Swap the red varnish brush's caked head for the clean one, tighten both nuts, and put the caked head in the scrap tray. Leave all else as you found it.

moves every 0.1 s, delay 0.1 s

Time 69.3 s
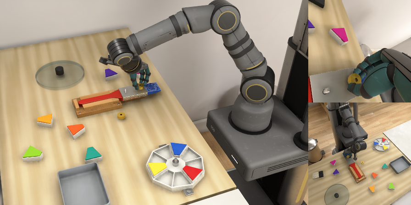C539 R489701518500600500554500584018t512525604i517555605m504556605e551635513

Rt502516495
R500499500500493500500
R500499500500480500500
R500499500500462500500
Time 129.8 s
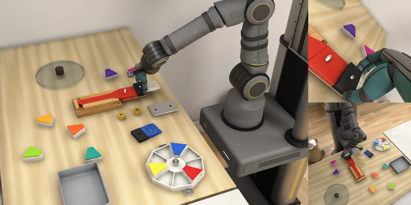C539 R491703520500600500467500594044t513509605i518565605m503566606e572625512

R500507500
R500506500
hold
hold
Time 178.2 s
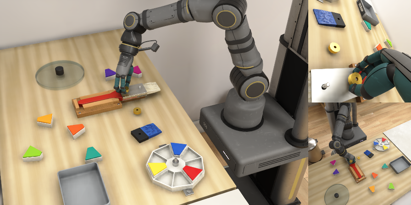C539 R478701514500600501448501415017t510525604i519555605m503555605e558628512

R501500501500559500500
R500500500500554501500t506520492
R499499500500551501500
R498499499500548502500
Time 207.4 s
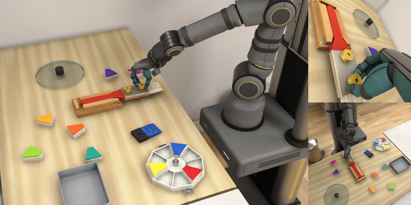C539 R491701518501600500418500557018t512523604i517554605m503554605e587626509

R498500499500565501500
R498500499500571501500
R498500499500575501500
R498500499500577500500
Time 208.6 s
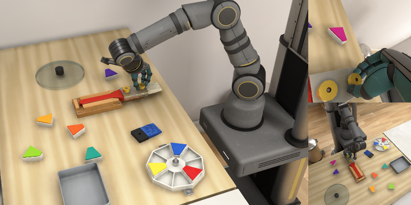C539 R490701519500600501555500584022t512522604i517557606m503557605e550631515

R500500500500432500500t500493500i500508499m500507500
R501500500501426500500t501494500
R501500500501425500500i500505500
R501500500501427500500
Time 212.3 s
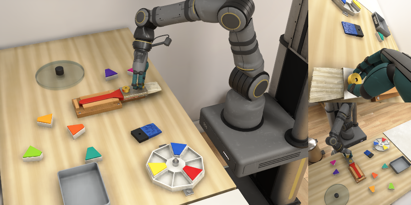C539 R490701519500600502462502407018t512524604i517555605m503555605e559628508

R500501499499566501500t504522492i499485494m501493497
R498499499500561502500i499486495
R498498499501557503500
R498499499501553502500
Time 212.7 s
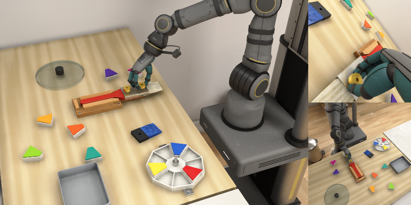C539 R491701519502600500412501453018t511524604i518554605m504555604e583626525

R498499499501550501500
R498499499500549501500
R498499500500549501500
R499500500500549501500t506521492i498486495
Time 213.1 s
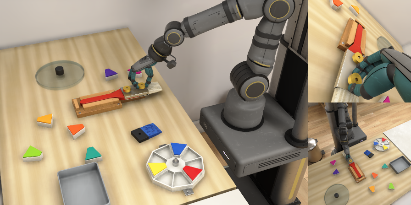C539 R491701519501600501400501504018t511524604i519554605m504555604e590626518

R499500500500549501500
R498500499500550501500
R498500499500553501500
R498499499500558501500
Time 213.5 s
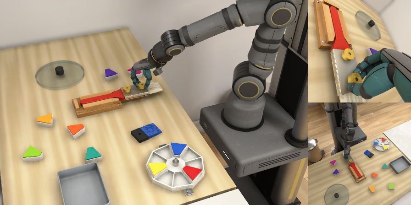C539 R491701519501600500415500553017t514524604i518554605m504554604e588626509

R498499499500564501500
R498499500500570501500
R498499500500574501500
R498500500500576500500
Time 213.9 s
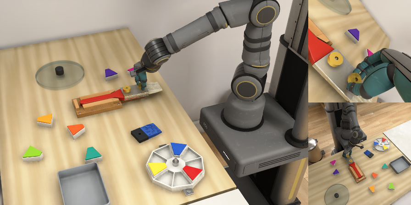C539 R491701518500600500458500591017t514524604i518554605m504554604e576625509

R499500499501574500500
R500500499501566499500
R500500499501553499500t501513496i499491497m500496498
R500500500500534499500t500502500i500498500m500499500
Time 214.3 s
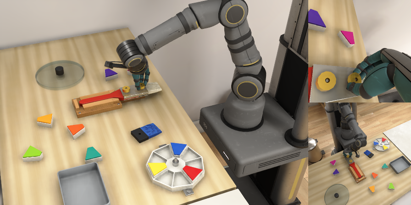C539 R490701518500600500541500591017t514524604i518554605m504554604e555629514

R500500500500513500500t500499500i500501500m500501500
R500500500500489500500t500499500i500501500m500502500
R500500500500467500500t501499500i500502500m500502500
R500500500500447500500t501498500i500502500m500503500
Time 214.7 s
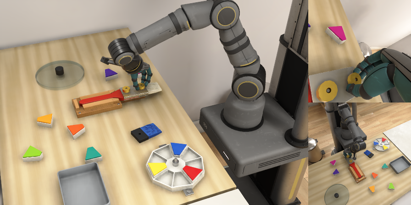C539 R490701518500600500553500585022t514522604i518556606m504556604e550632515

R501499500500434500500t500492500i500508500m500507501
R501499500500427500500t499491500i500507500
R501499500501425500500t498494500
R501500500501427500500m500502500
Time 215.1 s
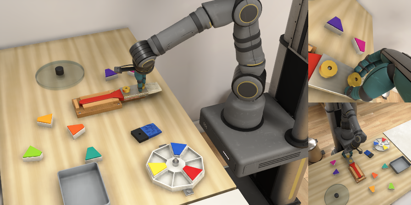C539 R490701518500600499489501599035t514515604i518563606m504562605e564627512

R501500500501431500500t499500500
R500499500500437500500m500501500
R499499500500442500500
R499499500500447501500
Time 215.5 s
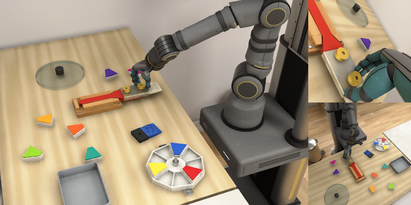C539 R491701518501600500426501567037t513514604i518564606m504564605e583625508

R499499501500449501500
R499499501500451501500
R499499501501451501500
R499500501501451501500
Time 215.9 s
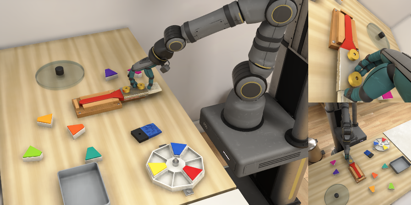C539 R491701518500600499402501519037t513514604i518564606m504564605e590626512

R499500501501451501500
R499500502500450500500
R499501501500447500500e473498515
R499501501500442500500
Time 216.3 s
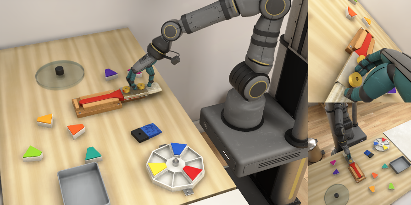C539 R491701518501600500405501468037t513514604i518564606m504564605e588626522

R499500501500436500500
R498498501500430501500
R497497501499426502500
R497497500499424502500
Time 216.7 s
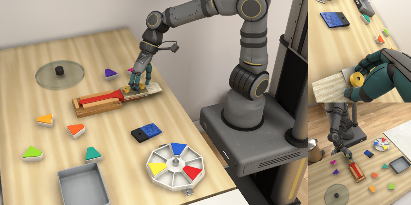C539 R491702519502600501446502416037t513514604i518564606m504564605e573625517

R498499500498426501500t500505500i500495500m500495500
R499501500498434499500t500510500i500489500m500490500
R500502501498447499500t500512500i500488500m500489500
R500501501499467499500t500505499i500496499m500498499
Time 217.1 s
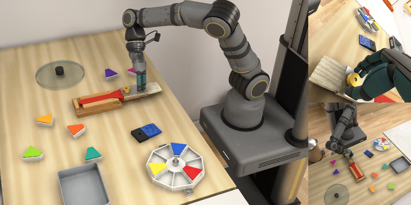C539 R490701519499600501519501402025t513520605i518558606m504558605e549633505

Rt501512497i499493498m500497499
Rt501519493i499488495m500496497
Rt501521493i499486495m500494498
Rt501521493i499485495m500493498
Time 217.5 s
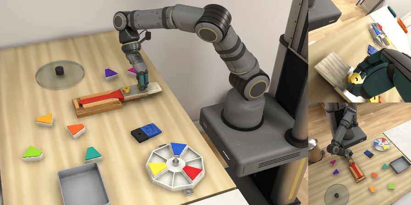C539 R490701519500600500539500408018t514524604i518555605m503555604e543636504

Rt500518494i499487496
R500500500500505500500t500513496i500490497m501495499
R500500500500518500500
R500500500500535500500
R500500500500553500500t500514496m500495498
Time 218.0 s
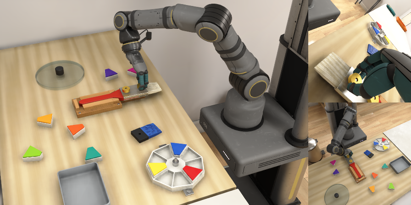C539 R490701519500600500535500406018t513524604i518554605m504555605e544635505

R500500500500566500500
R500500500500574500500
R501501500500576499500t502516495i499490497m500494498
R501502499499574500500t503518494m500493497
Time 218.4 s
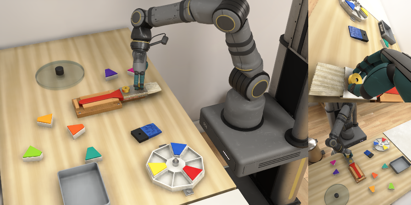C539 R490701519500600501475501403018t511524604i518554605m503555605e559628508

R500501499499569501500t504520493i499488496m500492497
R498500498499562502500t505520493
R498499499500557502500
R498499499501553502500
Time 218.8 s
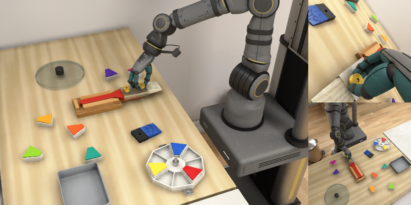C539 R491702519502600500415501447017t511525604i519553605m503555605e583626524

R498499499501551501500t505520493
R498500500501549501500
R498500500500548501500
R499500500500547501500
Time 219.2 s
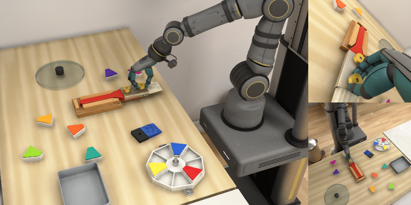C539 R491701518501600500400501500017t512525604i519553605m503555605e590626517

R499500500500545501500
R499500500500540500500
R498500500500536501500
R498500500500532501500
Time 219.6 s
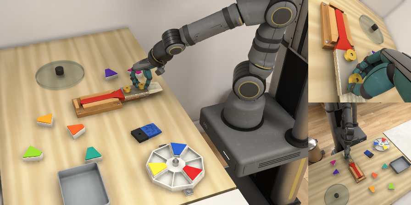C539 R491701518500600500411500546017t513525604i519553605m503555605e588626509

R498500500500530501500
R499500500500530500500
R499500500500529500500
R499500500500529500500
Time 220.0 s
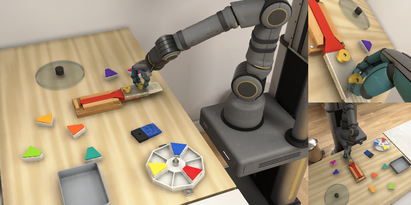C539 R490701518500600500431500572017t513525604i519553605m503555605e583625507

R499500500500529500500
R499500500500529500500
R499500500500530500500
R499500500500529500500
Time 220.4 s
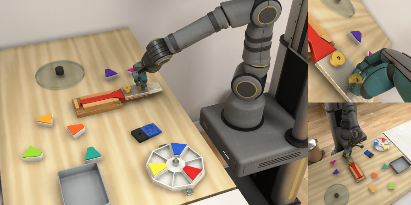C539 R490701518500600500453500588017t513525604i519553605m503555605e576625509

R499500500500529500500
R499500500500529500500
R500500500500529500500
R500500500500529500500
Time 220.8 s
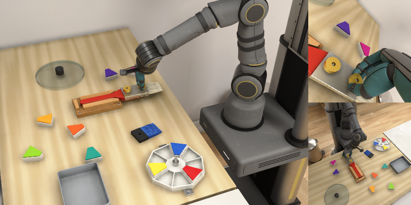C539 R490701518500600500486500599017t512525604i519553605m503555605e567626511

R500500500500529500500
R500500500500529500500t505520493i498488496m501491496
R500500500500529500500
R500500500500529500500
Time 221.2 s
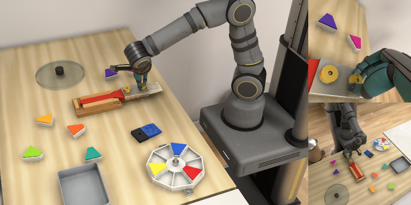C539 R490701518500600500517500599017t511525604i519553605m503556605e559628513

R500500499500527500500
R500500499500522500500
R500500499500517500500t507520493m500490496
R501500499500513500500
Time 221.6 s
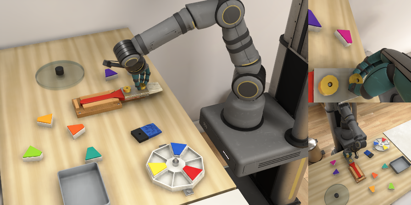C539 R490701519500600500544500590017t511525604i518553605m504556605e552630514

R500500500500500500500
hold
R500499499500494500500
hold
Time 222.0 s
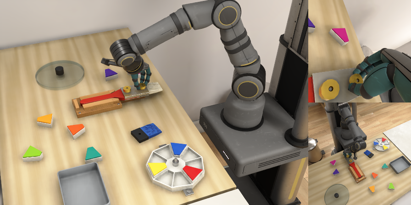C539 R490701519500600501551500586017t512525604i518553605m504556605e551631515

hold
Rt506518494i499490497
R500500500500499500500t503508498i500495499m500496499
Rt500499500i500500499m500501500
Ri500501500
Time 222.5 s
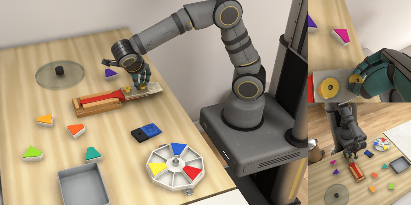C539 R490701519500600501548499588018t513525604i518553605m504556605e552631514

Rt500498500i500502500m500502500
Rt500498500i500502500m500502500
Rt500496500i500504500m500504500
Rt500492500i499509500m500507500
Rm500505500
